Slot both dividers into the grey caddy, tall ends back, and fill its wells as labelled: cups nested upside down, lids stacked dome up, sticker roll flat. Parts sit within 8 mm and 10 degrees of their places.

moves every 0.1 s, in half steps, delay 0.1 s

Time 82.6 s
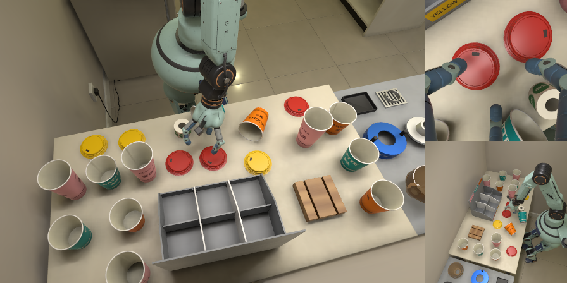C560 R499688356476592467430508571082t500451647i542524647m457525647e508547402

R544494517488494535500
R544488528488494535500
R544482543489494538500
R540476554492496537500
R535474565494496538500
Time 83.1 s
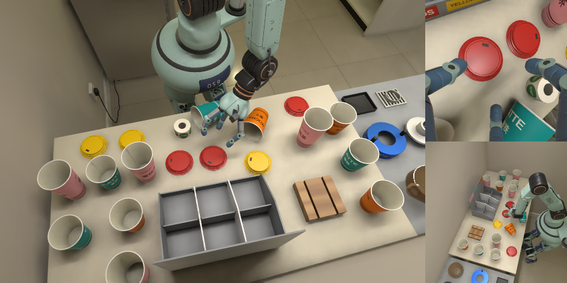C560 R510682366450575458427490568082t500451647i542524647m457525647e526550407

R531474572495496539500
R528480577495496539500
R522490581496494537500
R516508582496494537500
R510526576495494536500
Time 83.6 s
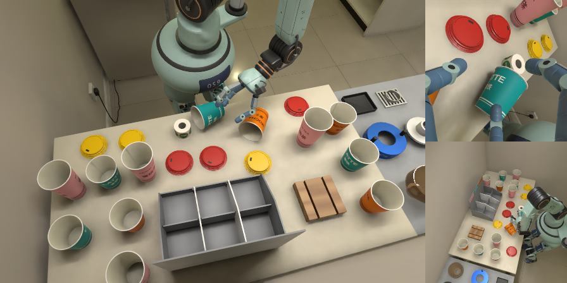C560 R516679386431554452430469565082t500451647i542524647m457525647e548559416

R505546566495492536500
R501558557496492535500
R496554542495494527500
R495542527498496520500
R496524514498498511500
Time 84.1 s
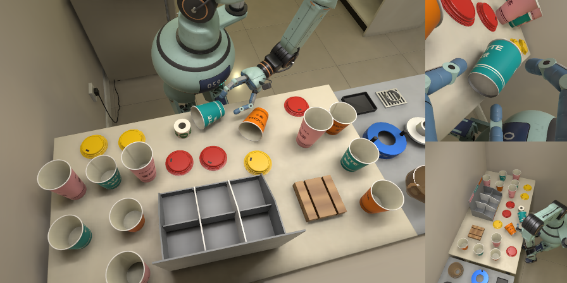C560 R516691400423531445437453562082t500451647i542524647m457525647e573585425

R498508503
hold
hold
R484518492501504498500
R467534485500508500500t500505500i496497500m504498500
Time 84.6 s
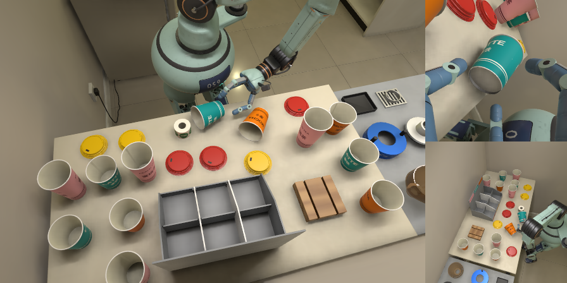C560 R513694399421530446439453563081t500451647i542524647m457525647e574589424

R459532478
R462520477501502498500t500505500i496497500m504498500
R475508487501502498500t500505500i496498500m504497500
Rt500505500i496498500m504497500
R500500500t500505500i495498500m504497500
